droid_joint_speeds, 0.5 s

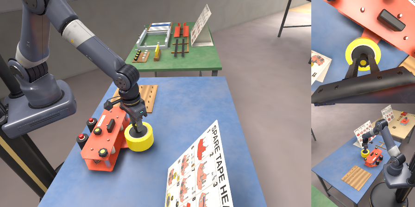R joints 55 50 82 0 48 118, 339 -403 112, 0 0 -100, -12 99 0, 31. Torso joints 576. Base. Camera 159 -918 625, 38 70 -61, 84 -53 -9

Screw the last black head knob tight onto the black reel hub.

[0.00, -0.01, 0.02, 0.01, -0.02, 0.66, 1.00, 0.000, 0.000, 0.000, 0.000]
